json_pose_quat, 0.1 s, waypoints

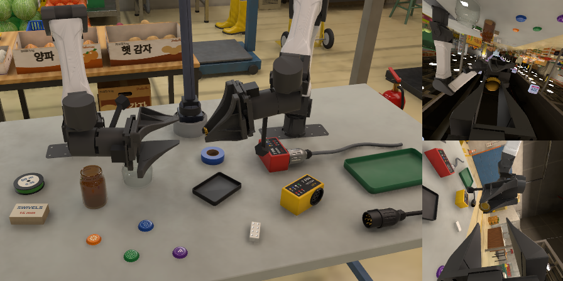R 350 -82 203, 15 99 -1, 4 0 100, 54. L 344 -7 184, 1 -99 -17, 100 1 -5, 31. Camera 1136 -154 657, -84 16 -52, 18 98 2
{"right": {"position": [0.350, -0.082, 0.203], "rotation": [0.038, 0.069, 0.707, 0.703], "gripper": 0.054}, "left": {"position": [0.344, -0.007, 0.184], "rotation": [0.447, 0.526, 0.554, -0.465], "gripper": 0.031}}

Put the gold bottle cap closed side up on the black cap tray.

{"right": {"position": [0.359, -0.140, 0.206], "rotation": [0.112, 0.136, 0.696, 0.696]}, "left": {"position": [0.335, 0.004, 0.175], "rotation": [0.374, 0.572, 0.623, -0.380], "gripper": 0.026}}
